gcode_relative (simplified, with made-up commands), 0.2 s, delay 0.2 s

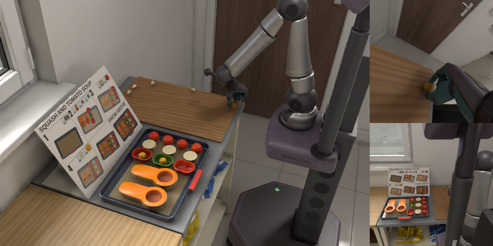R 338 -83 35, 0 0 -100, -26 -96 0, 12, tips 15 28 125, 15 65 126, 6 44 72, -10 40 64, -21 40 58. Base. Camera 33 1331 1080, 27 -73 -63, -93 -36 1

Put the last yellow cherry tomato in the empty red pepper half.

G91 G1 X3.6 Y25.3 Z26.8 A0.0 B0.0 C6.6 S0.0
